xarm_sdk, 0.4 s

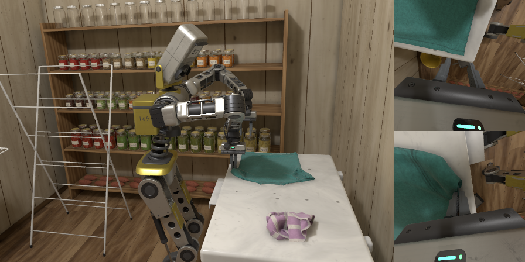R 332 -6 872, 0 0 -100, -100 9 0, 4. L 389 220 970, 0 -1 -100, -100 9 0, 40. Base. Camera 388 -1528 1535, -14 94 -30, 99 13 -4
right.set_servo_cartesian([332.1, -6.2, 872.1, -179.8, 0.0, -95.3])
right.set_gripper_position(28)
left.set_servo_cartesian([389.3, 219.5, 970.3, -179.9, -0.3, -95.1])
left.set_gripper_position(312)
base.move(0.0, 0.0, 0.0)

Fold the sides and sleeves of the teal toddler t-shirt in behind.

right.set_servo_cartesian([347.8, -7.7, 909.7, -180.3, -0.1, -95.2])
right.set_gripper_position(39)
left.set_servo_cartesian([389.2, 219.5, 970.5, -179.9, -0.3, -95.1])
base.move(0.1, 0.2, 0.0)
